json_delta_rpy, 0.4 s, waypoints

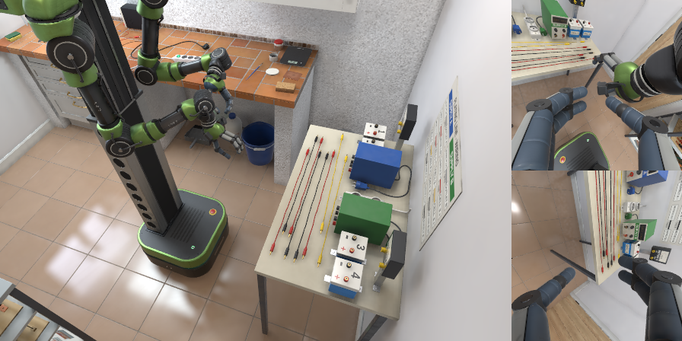R 455 -36 223, 71 -11 -70, 70 3 71, 61, tips 0 -40 145, 12 39 146, -12 39 146. L 361 87 322, 54 -63 -56, -55 -77 33, 26, tips 0 21 144, 12 -22 146, -12 -22 146. Base. Camera 914 -848 1180, -27 60 -76, 93 37 -4

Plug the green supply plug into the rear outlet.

{"right": {"position": {"x": -0.1, "y": -0.1, "z": 0.1}, "thumb": {"thumb_x": 0.0, "thumb_y": -0.3, "thumb_z": -0.2}, "index": {"index_x": 0.0, "index_y": 0.7, "index_z": -0.1}, "middle": {"middle_x": 0.0, "middle_y": 0.7, "middle_z": -0.1}}, "left": {"position": {"x": 0.5, "y": -1.8, "z": 0.0}, "grip": 0.24, "thumb": {"thumb_x": 0.0, "thumb_y": 3.1, "thumb_z": 1.0}, "index": {"index_x": 0.0, "index_y": -1.0, "index_z": 1.0}, "middle": {"middle_x": 0.0, "middle_y": -1.0, "middle_z": 1.0}}}
